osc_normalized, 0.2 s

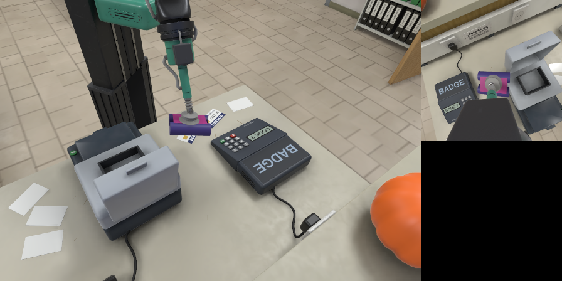R 397 -404 250, 30 -36 -88, -81 -59 -4, 0. Camera 564 -784 659, -21 64 -74, 94 34 3

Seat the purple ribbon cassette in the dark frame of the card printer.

[-0.269, -0.010, 0.024, -0.042, 0.093, 0.158, 1.00]
